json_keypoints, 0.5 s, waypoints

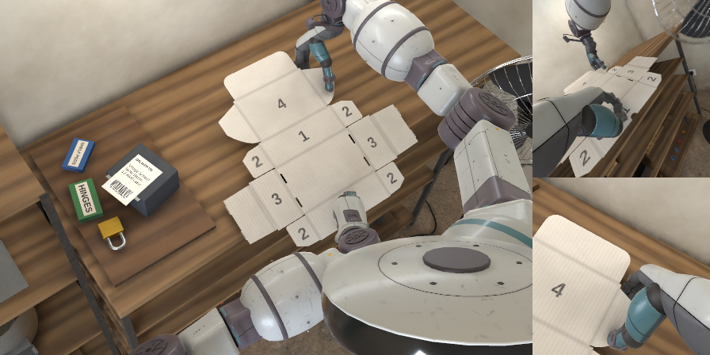R 713 -589 910, -51 18 -84, 85 -8 -53, 75, tips 21 10 153, 30 106 154, 6 106 155. L 387 -364 839, 18 -12 -98, -79 57 -22, 0, tips 44 -96 117, 40 -135 150, 7 -50 80. Base. Camera 26 310 2158, 37 -40 -84, -68 -74 5
{"right": {"points": [773.4, -611.2, 1011.6, 672.4, -585.2, 935.5, 753.2, -593.0, 885.4], "thumb": [21.0, 9.8, 153.2], "index": [29.7, 105.7, 154.1], "middle": [6.0, 105.6, 154.5]}, "left": {"points": [365.0, -349.0, 956.5, 378.7, -357.9, 837.2, 394.6, -369.4, 841.5], "thumb": [44.3, -95.9, 117.2], "index": [39.7, -135.2, 150.0], "middle": [7.5, -49.7, 79.9]}, "base": [0.0, 0.0, 0.000]}

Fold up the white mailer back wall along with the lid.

{"right": {"points": [762.5, -608.8, 1012.6, 661.3, -582.1, 937.1, 741.7, -589.7, 886.6], "thumb": [20.7, 9.6, 153.2], "index": [29.7, 106.3, 153.9], "middle": [5.9, 105.7, 154.4]}, "left": {"points": [387.3, -365.0, 985.9, 411.3, -375.3, 868.3, 428.2, -384.1, 874.2], "thumb": [44.1, -96.1, 117.7], "index": [39.6, -136.0, 150.1], "middle": [7.4, -49.8, 79.8]}, "base": [-0.1, 0.1, 0.000]}
